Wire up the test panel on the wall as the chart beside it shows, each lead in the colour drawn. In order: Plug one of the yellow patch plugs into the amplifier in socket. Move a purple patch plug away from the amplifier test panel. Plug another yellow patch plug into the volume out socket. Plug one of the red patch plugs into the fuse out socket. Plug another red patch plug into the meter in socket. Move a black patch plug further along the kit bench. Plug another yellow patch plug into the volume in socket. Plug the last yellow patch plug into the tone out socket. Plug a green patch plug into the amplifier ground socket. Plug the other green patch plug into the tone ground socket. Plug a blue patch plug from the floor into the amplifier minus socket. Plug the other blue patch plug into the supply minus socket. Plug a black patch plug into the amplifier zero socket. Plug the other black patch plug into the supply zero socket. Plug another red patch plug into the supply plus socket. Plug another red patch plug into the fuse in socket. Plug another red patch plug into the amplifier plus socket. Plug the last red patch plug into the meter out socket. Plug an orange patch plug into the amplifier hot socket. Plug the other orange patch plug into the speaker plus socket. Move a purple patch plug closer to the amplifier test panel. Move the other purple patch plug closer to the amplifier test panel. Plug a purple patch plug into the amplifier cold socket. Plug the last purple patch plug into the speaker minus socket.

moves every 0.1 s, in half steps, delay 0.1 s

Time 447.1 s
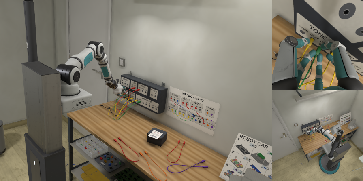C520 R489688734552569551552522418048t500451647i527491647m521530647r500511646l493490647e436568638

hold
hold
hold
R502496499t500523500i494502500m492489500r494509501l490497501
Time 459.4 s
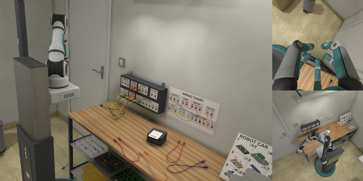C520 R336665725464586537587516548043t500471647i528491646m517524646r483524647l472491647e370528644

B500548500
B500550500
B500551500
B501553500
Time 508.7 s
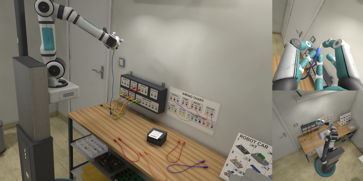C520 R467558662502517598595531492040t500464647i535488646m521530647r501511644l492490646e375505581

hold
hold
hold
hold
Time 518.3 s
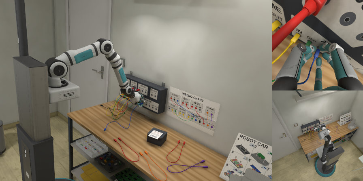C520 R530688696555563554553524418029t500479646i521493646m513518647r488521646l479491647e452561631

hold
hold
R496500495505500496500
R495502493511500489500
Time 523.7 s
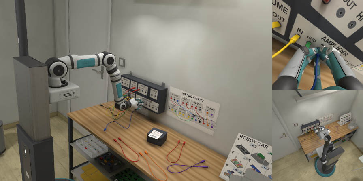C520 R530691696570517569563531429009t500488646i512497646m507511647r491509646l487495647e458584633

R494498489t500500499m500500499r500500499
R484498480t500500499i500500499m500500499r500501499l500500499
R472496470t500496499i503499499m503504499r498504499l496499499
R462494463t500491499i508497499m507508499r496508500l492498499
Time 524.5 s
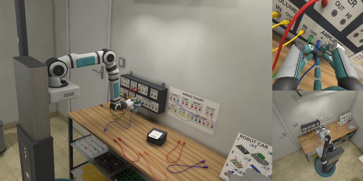C520 R519689685570520569562531428038t500473646i525492646m515522646r484521646l475492646e458575631

R462482463494500507500t500489500i512496500m507510500r493510500l488496500
R462482463494500507500t500489500i512496500m507510500r493510500l488496500
R463480465493500505500t500492500m506507500r494508500l491497500
R465482464493500505500
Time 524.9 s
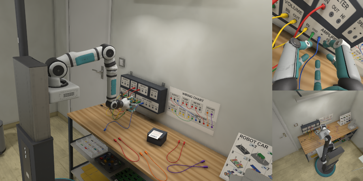C520 R511686678569527567561530426066t500459646i539488646m524533647r476533646l461487646e457567628

R465482464494500507500m502502500
R466482466496500506500t500499500
R473486474498500505500
R482492481497500503500
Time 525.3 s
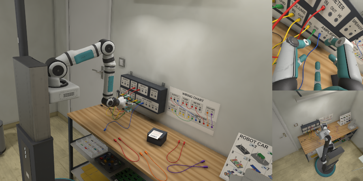C520 R503682670568533566559529425074t500455646i542487646m527536647r474536647l458486646e455559625

R490494491
R497496497
hold
hold
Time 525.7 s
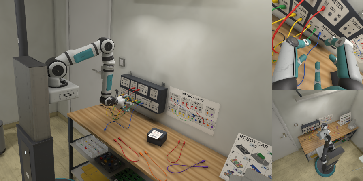C520 R502681669567534566559529425074t500455646i542487646m527536647r474536647l458486646e455558625

R497498497501508502500t500503500i497501500m497497500r502497500l503501500
R494494496499518503500t500507500i494502500m495494500r504494500l506502500
R487492494497526503500t500510500i491503500m494492500r506492500l509503500
R485490493497534503500t500511500i490503500m493491500r507491500l511504500
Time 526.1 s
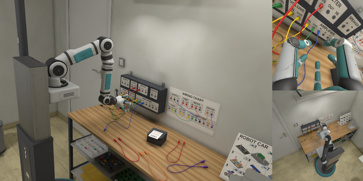C520 R501681668574536557549529418062t500461646i537488646m523531647r477532647l463488646e451556629

R483490489497542503500t500502500i498500500m499498499r501499500l502501500
R480490486495546504500t500511496i484505494m490485493r510486494l516505494
R480490486496546506500t500501500i499500500m499498500r501499500l501500500
R480490486498548505500t500503501i498501501m499498501r502497501l503501501
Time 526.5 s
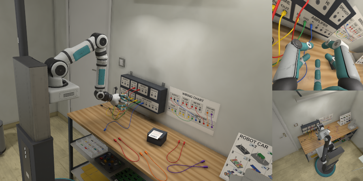C520 R497679664587540529519528406039t500471645i526491644m516521644r484522644l474491644e438552641

R480492486500548504500t500503499i495502499m497497499r503495498l505502498
R480494486500548504500t500521490i473509485m483478485r517476484l527509485
R480496486500550506500t500500501i500500501m500501501r499501501l499500501
R481498488500552506500t500503500i495501499m497496499r503496499l505502499
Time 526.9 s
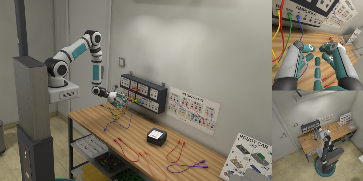C520 R493678661590544497483528406013t500482641i513496639m507511639r492510638l487496639e427550648

R480500486501554508500t500489506i515495508m510513508r490513508l485495508
R478502487503554507500r494508504
R477504485503556507500t500494502
R478506482505560507500
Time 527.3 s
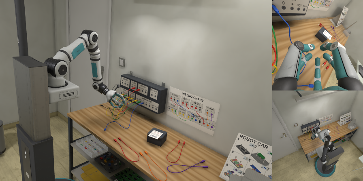C520 R487679657578549462445527421040t500472647i526491646m516522646r484522646l474491646e423552652

R478508482505562507500
R477512483507562508500
R476516481507562508500
R476518481507562506500
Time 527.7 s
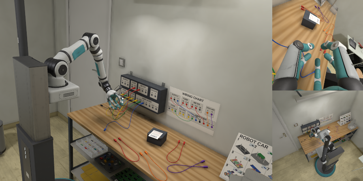C520 R482682653550555433414526457042t500471646i528491646m517523647r483523647l473491646e426557653

R476520481508562505500
R477522479510560503500
R477524479510560503500
R478526481508558503500
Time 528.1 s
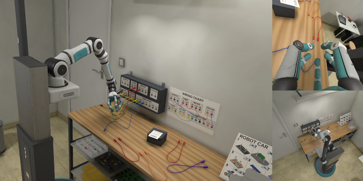C520 R475687649514561422403525502042t500471646i528491646m517523647r483523647l473491647e434564651

R483528483507550502500
R487528488506540500500
R492522490504526500500
R495516493503514501500
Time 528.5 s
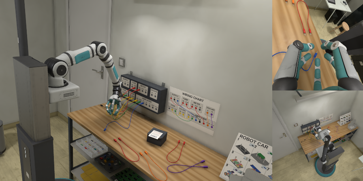C520 R471694646490564424408524532042t500471646i528491646m517523647r483523647l473491647e440570649

R499508496
R499502496500502500500
hold
hold
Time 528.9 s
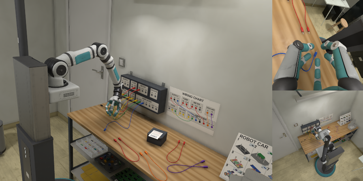C520 R471695646487564424409523535042t500471646i528491646m517523647r483523647l473491647e441571648

R491514493
R483534489
R475550484
R470560482
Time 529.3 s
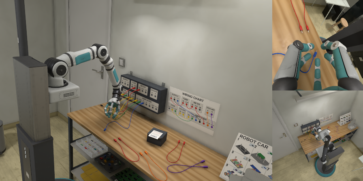C520 R468702645487564424409524535042t500471646i528491646m517523647r483523647l473491647e441575650

R467566480502498499500
R470564482
R472560483
R477554485
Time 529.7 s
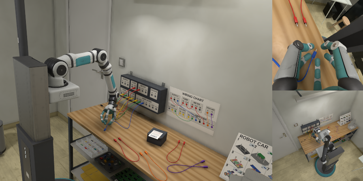C520 R461716641488564424409524534042t500471646i528491646m517523647r483523647l473491647e440585652

R485542489
R495530491
R499520492
R500512494
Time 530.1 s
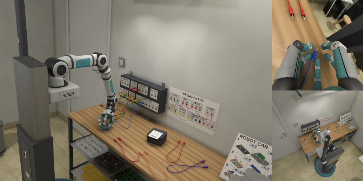C520 R459724639488565425409524535042t500471646i528491646m517523647r484523646l474491646e440591653

hold
Rl496501501
Rr495502501l495501501
Rl494501501
Rt500493500i507498500m504506500r504491501l508505501
Rr504490500l510506500
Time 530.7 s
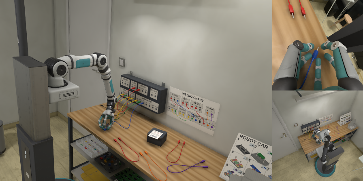C520 R459724639488566425409523535041t500470647i528491646m517524647r486522645l476490645e440591653

Rr504490500l509505500
R499500496l503504500
Rr500494500l501504501
Rr501493500l502505501
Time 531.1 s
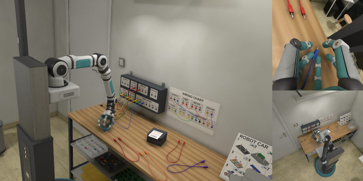C520 R459725639488565425409523535044t500464647i534489646m521529647r491516647l482492648e440592653

Rl503505500
hold
hold
hold
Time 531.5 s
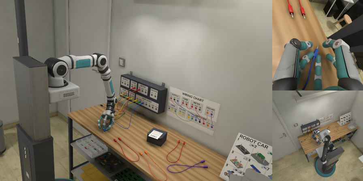C520 R459725639488565425409524535043t500464647i534489646m521529647r493514648l482492649e440592653

hold
Rr510482488l519508490
Rl520508489
Rr506484490l518509490
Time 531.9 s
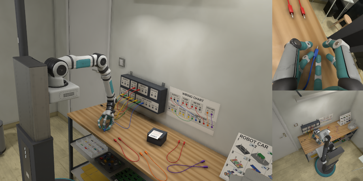C520 R459725639488565425409524535040t500464647i534489646m521529647r499511645l487491648e440592653

Rr495491497l510511493
Rr492492499l509511493
Rr492493500l509510493
Rr492492499
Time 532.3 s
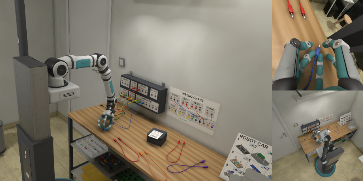C520 R459725639488565425409524535039t500464646i534489646m521529647r503510643l491491646e440592653

hold
hold
hold
hold
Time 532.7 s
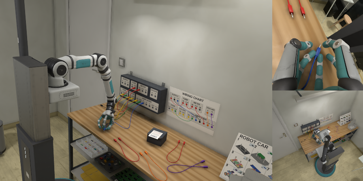C520 R459725639488565425409524535040t500464646i534489646m521529647r501511644l492491646e440592653

R505486496500496500500
R511472496500492500500
R525468493500482500500
R540472491499472498500
